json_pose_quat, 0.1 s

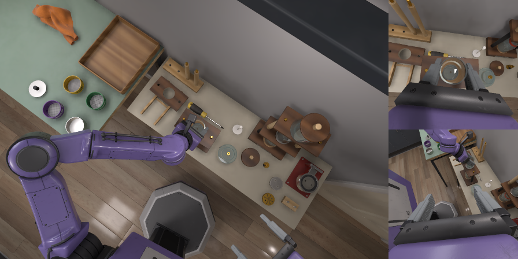R 328 -123 1214, 23 70 -67, 94 -33 -2, 94. L 554 133 968, 62 -14 -78, -22 -98 0, 55. Base. Camera 428 89 1794, 13 6 -99, 45 -89 0
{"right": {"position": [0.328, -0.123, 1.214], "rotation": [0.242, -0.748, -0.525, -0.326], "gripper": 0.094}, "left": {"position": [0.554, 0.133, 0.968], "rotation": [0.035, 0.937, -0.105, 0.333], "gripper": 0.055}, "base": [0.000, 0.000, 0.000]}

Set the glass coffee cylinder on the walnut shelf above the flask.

{"right": {"position": [0.328, -0.124, 1.214]}, "left": {"rotation": [0.035, 0.936, -0.105, 0.333], "gripper": 0.074}}
